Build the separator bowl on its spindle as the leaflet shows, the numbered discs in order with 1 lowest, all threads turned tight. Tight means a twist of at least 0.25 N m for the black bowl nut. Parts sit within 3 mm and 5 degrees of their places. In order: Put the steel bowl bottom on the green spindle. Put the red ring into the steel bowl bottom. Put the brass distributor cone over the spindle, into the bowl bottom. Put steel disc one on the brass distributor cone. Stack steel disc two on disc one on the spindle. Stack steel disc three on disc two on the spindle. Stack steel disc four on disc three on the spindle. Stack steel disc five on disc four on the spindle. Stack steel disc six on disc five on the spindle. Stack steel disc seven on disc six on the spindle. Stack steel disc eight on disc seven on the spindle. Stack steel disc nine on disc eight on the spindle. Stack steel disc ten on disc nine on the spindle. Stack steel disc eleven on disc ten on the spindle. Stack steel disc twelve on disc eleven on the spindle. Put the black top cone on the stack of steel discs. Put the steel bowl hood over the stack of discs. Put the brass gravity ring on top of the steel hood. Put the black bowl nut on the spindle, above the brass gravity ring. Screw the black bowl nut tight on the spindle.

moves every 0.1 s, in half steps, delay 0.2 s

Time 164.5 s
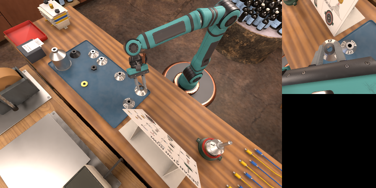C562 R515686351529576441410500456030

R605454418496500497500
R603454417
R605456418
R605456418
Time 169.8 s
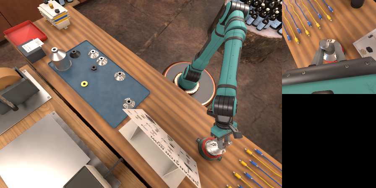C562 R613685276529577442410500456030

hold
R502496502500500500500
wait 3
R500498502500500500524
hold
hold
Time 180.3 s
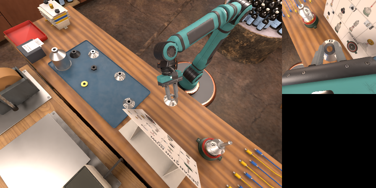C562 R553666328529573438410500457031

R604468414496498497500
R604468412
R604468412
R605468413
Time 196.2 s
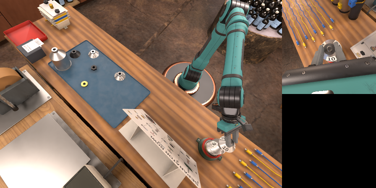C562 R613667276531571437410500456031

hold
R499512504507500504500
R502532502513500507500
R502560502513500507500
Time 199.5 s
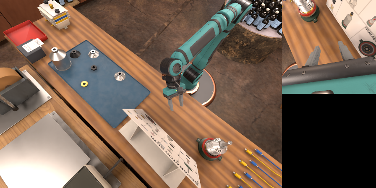C562 R559688327529576442411500454054

R393514587500498500500
R393516587
R393516585
R394516586
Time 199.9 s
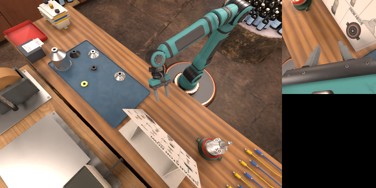C562 R541690342530576442411500454054

R394516586
R394516586
R393516584
R395516584
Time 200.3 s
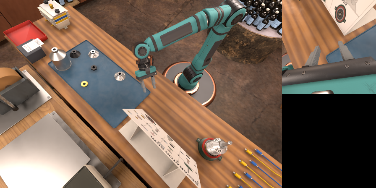C562 R523693356530576442411500454054

R394516586
R394516586502498500500
R394516586
R394518584
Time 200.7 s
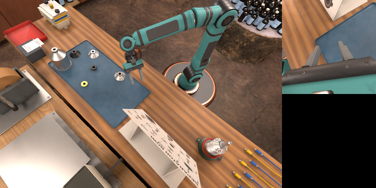C562 R505696371530576442411500454054

R398520582
R406526575
R425532561
R452538541
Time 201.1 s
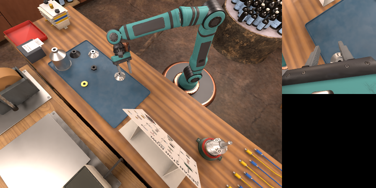C562 R487699385531576443412500453054

R477532521
hold
hold
hold
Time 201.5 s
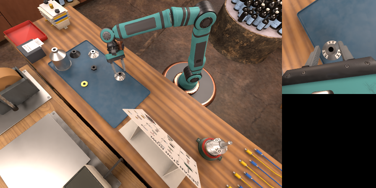C562 R478705392531576443412500453054

hold
hold
R502498498
R503498497
R503498495
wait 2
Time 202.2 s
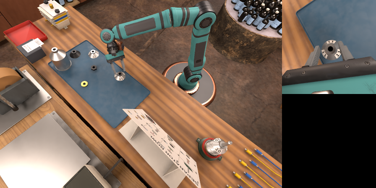C562 R478706392530576443412500453054

hold
R502508500
R502516500
R502522498
R502520498
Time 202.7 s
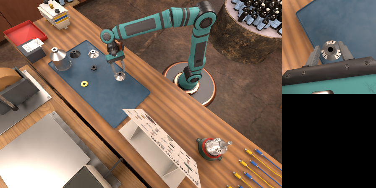C562 R478706391530577443412500453054

R502512498
hold
hold
R504498499500500500460
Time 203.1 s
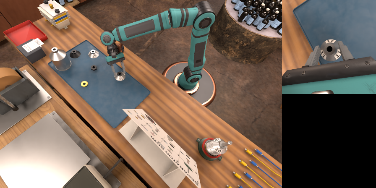C562 R478710391531576443412500453054

R504498499500500500460
R504498499500500500460
R502498500500500500469
R502494500
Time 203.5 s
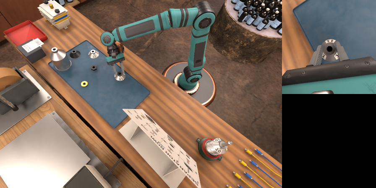C562 R478711391531576443412500453031

R502474498
R507446495
R525418481
R547404463
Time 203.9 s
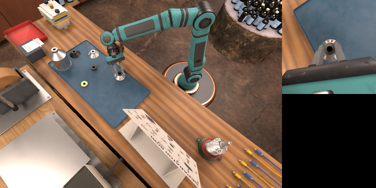C562 R478709391531576443412500453031

R573416440498500500500
R590434426
R600452416496500499500
R605458413
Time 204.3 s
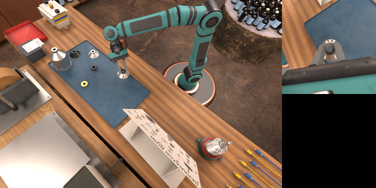C562 R486695384531576443412500453031

R607458413
R607458413498500500500
R605460412496502499500
R605460412
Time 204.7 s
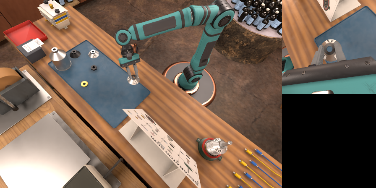C562 R503688370531576442412500453031

R605460412
R606460412498500498500
R606460412
R606458412496500497500
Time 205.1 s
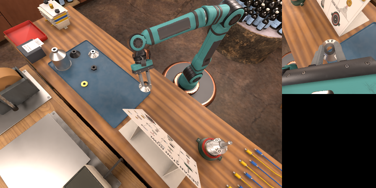C562 R521681355530575441411500454031

R604460414
R605460414
R605460414496500499500
R605458412
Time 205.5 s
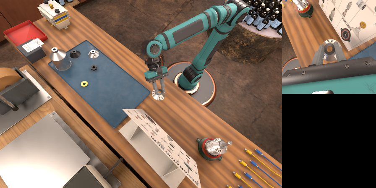C562 R539675339531574440411500454031

R605458412496502499500
R605460412
R605460412
R606460414496500497500
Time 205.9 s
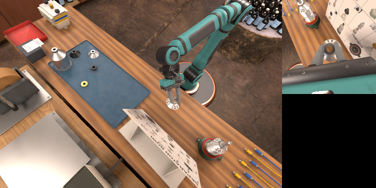C562 R557668324531573439411500455031

R606458413
R604458413
R604460414496500499500
R605460412
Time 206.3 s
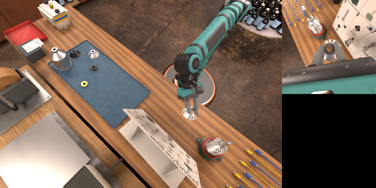C562 R574662309531573439411500455031

R607464412
R606468412
R606476412498500498500
R604484411
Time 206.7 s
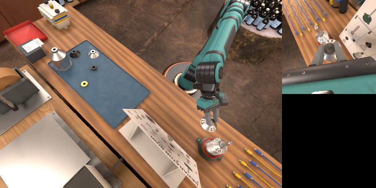C562 R592656294531572438411500455031

R592502423
R574520438498500500500
R547534461
R525538481
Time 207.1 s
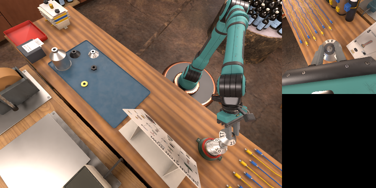C562 R609655280531572438411500455031

R509526496
hold
hold
R500498502
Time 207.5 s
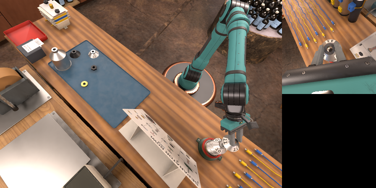C562 R614661276531571437411500455031

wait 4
R499496506
hold
hold
hold
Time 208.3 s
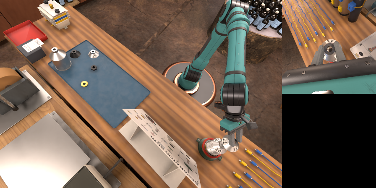C562 R613661276531571437411500455031

hold
R502506502
R500516502
R499522504
R499522506
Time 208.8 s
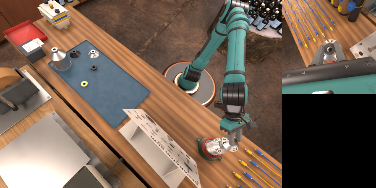C562 R613661276531571437411500455031

R499522506
R499520506
R499514506
hold
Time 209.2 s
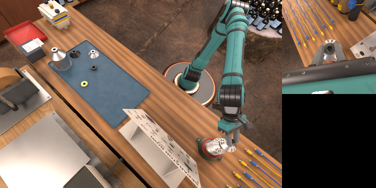C562 R613665276531571437411500455031

hold
hold
R501514504507500504500
R502532502513500507500
R502554502515500507500
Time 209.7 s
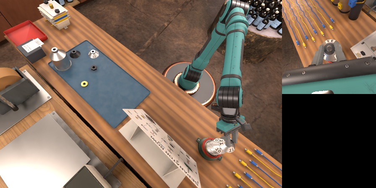C562 R613668276532571437411500455031

R502562502
R502554502506500503500
R502536502
R502516502
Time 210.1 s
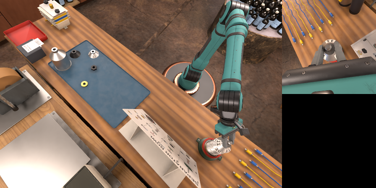C562 R613675276529576442410500455031

hold
hold
R502500502500500500524
hold
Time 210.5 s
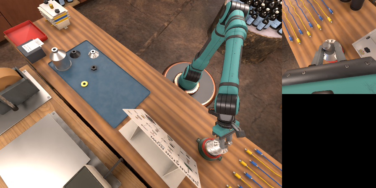C562 R613680276529576442410500455031

hold
hold
R499494508
R489492526
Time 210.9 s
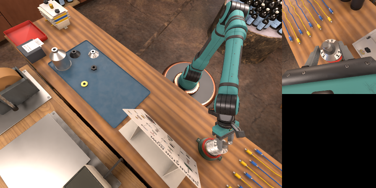C562 R613681276529577442410500455055

R474490550
R453488579
R431492597
R414496604
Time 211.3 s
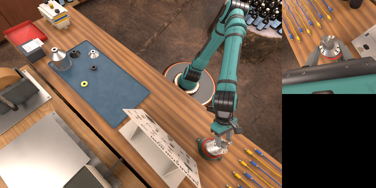C562 R611680281529576442410500455055

R402504600
R395510594
R393512592
R391512593502502500500
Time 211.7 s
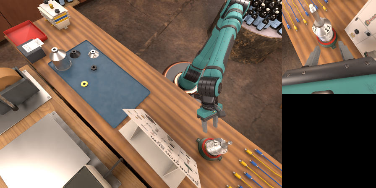C562 R596680297529576442411500455055

R391512591
R391514591
R391512591
R391512592
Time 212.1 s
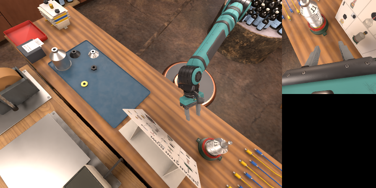C562 R578682313529576442410500456055

R391512592
R389512591
R389512591
R389514591500502500500
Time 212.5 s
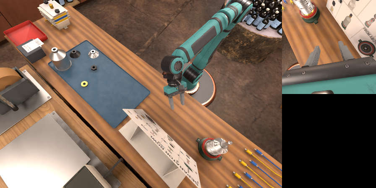C562 R559684328529576442410500456055

R391514592
R391512592
R390512590502502502500
R390514590
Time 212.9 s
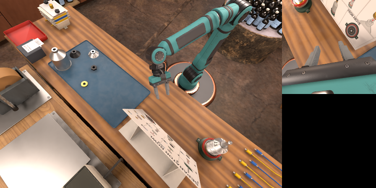C562 R540687343529576442410500456055

R390514590
R391514591
R389512591
R389514591
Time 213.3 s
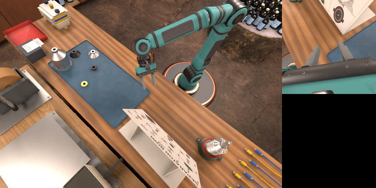C562 R522689358528576442410500457055

R390514591500502500500
R391514591
R392514590
R392512590
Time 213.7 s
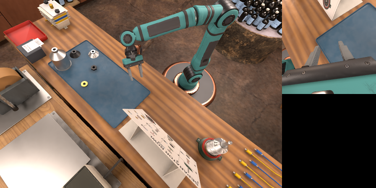C562 R503691374528576441410500457055

R390512590
R390512590
R393514588
R393514588
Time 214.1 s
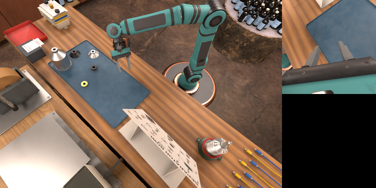C562 R484694389527576441409500458055

R393512588
R392512588500502500500
R395512588
R395512588
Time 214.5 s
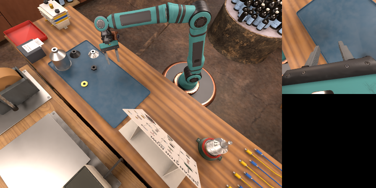C562 R465696405527576441409500458055

R395512589
R393512588
R395514587
R400518583500502500500
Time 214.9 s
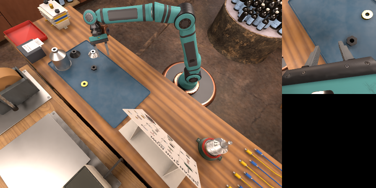C562 R447699420527576441409500458055

R411524575
R437532555
R463536533
R486526514
